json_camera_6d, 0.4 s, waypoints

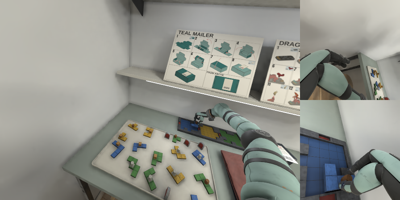R 357 171 768, -17 87 47, -50 -48 72, 5, tips 13 26 105, 13 50 106, 5 37 56. L -326 428 2, 61 -45 64, 71 -5 -71, 81, tips 13 10 103, 18 -89 104, 3 -90 105. Base. Head -33 18. Camera 525, 12 -86 -49
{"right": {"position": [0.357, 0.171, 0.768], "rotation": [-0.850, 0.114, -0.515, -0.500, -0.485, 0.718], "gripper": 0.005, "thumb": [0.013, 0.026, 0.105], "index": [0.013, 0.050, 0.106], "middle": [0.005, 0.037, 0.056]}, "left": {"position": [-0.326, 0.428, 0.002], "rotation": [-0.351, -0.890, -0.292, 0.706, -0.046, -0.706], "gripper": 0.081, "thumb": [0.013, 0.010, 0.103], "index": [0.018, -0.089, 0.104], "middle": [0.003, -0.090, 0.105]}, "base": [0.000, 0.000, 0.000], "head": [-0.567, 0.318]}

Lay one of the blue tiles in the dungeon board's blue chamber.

{"right": {"position": [0.357, 0.178, 0.769], "rotation": [-0.854, 0.070, -0.516, -0.478, -0.498, 0.724], "gripper": 0.000, "thumb": [0.013, 0.034, 0.103], "index": [0.014, 0.042, 0.104], "middle": [0.005, 0.037, 0.056]}, "left": {"position": [-0.326, 0.428, 0.002], "rotation": [-0.351, -0.889, -0.293, 0.706, -0.046, -0.707], "gripper": 0.081, "thumb": [0.013, 0.010, 0.103], "index": [0.018, -0.089, 0.104], "middle": [0.003, -0.090, 0.105]}, "base": [0.000, 0.000, 0.000], "head": [-0.567, 0.318]}
